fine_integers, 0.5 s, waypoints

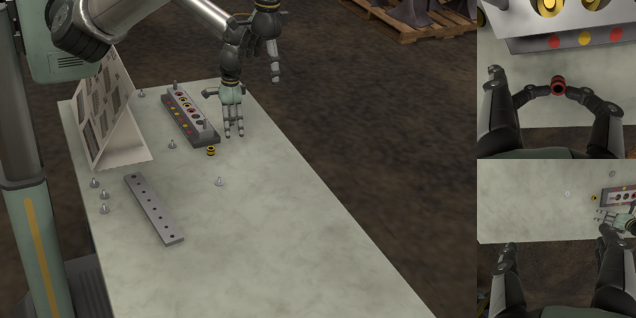R 487 -275 417, 0 0 -100, 0 100 0, 126, tips 0 -75 145, 23 74 147, 0 74 147, -23 74 147. L 555 49 40, 0 0 -100, 16 99 0, 20, tips 0 22 129, 23 -88 141, 0 -16 130, -23 -88 141. Base. Camera -77 -1306 1008, 36 71 -60, 91 -41 6
48725,-27517,41655,2,-31392,-20,12610,0,-7532,14508,2303,7365,14673,0,7365,14673,-2303,7365,14673,55536,4869,3965,2572,31277,-41,1952,0,2160,12891,2303,-8809,14054,0,-1563,13045,-2303,-8807,14056,0,0,0

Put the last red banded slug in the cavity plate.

48688,-27522,41664,2,-31402,0,12610,0,-7528,14510,2303,7360,14675,0,7360,14675,-2303,7360,14675,53659,4630,10162,7376,30473,-33,482,0,1671,12687,2303,-8950,13897,0,-964,12825,-2303,-9107,13856,-9,-11,-5
